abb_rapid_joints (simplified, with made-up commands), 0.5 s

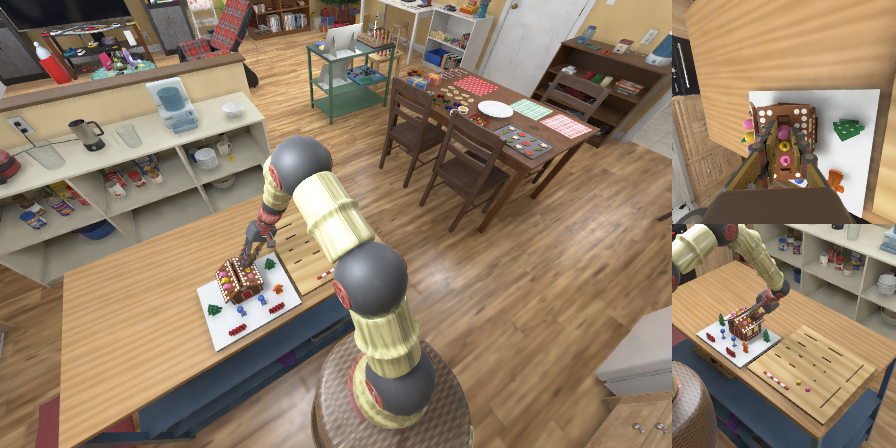R joints 3 33 29 85 52 47 -42, 643 125 995, 3 57 -82, -5 -82 -57, 19. Torso joints 364. Base. Camera 42 147 1850, 50 -37 -78, -58 -81 0
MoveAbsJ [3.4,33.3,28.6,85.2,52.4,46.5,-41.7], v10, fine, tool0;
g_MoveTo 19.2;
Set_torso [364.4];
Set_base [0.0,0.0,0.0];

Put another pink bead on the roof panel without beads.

g_MoveTo 31.4;
Set_base [-0.1,-0.2,0.0];
